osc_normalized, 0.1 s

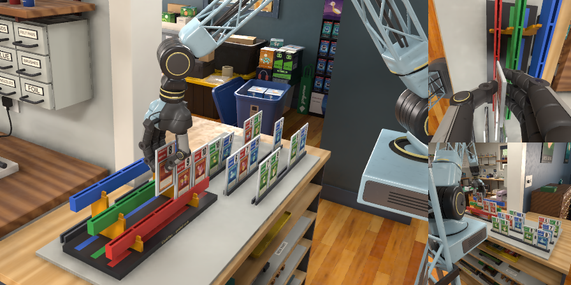R 646 355 225, 9 -2 -100, 99 -8 10, 0, tips 0 -13 175, 30 10 178, 0 10 178, -30 10 178. Base. Camera 92 1245 743, 39 -83 -40, -89 -45 5

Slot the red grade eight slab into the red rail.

[-0.004, -0.001, -0.064, 0.000, 0.000, 0.000, 1.00, 0.000, 0.000, 0.000, 0.000, 0.000, 0.000, 0.000, 0.000, 0.000, 0.000, 0.000, 0.000, 0.000, 0.000, 0.000]
